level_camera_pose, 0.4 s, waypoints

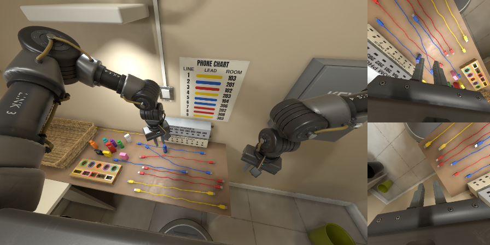R 269 493 210, 0 100 0, -86 0 51, 22. L -122 517 362, 0 100 0, -88 0 -47, 22. Base. Camera 1571, 0 72 70, 100 0 0
R567623302500600500414500551022 L470629341500600500412500453022 B500500500

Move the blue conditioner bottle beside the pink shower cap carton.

R570634303500600500460500592022 L466642348500600500457500410022
